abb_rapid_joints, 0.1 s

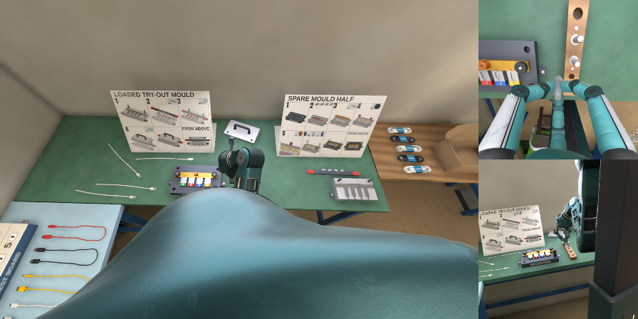R joints 23 -1 122 38 -99 123, 392 -60 115, 6 -1 -100, -69 -72 -3, 7, tips 0 -13 151, 10 6 151, -9 5 152. Torso joints 795. Base. Camera 92 -16 821, 45 -11 -89, -24 -97 0
MoveAbsJ [23.4,-1.0,122.3,38.1,-98.7,123.1], vmax, fine, tool0;
g_MoveTo 7.1;
Set_thumb [0.0,-13.0,151.3];
Set_index [10.4,6.0,151.4];
Set_middle [-9.1,5.2,151.7];
Set_torso [795.1];
Set_base [0.0,0.0,0.0];

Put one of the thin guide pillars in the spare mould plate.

MoveAbsJ [18.6,-1.7,123.4,40.2,-96.6,118.6], vmax, fine, tool0;
g_MoveTo 20.8;
Set_thumb [0.0,10.7,136.5];
Set_index [-18.5,-10.9,127.6];
Set_middle [20.3,-12.7,127.3];
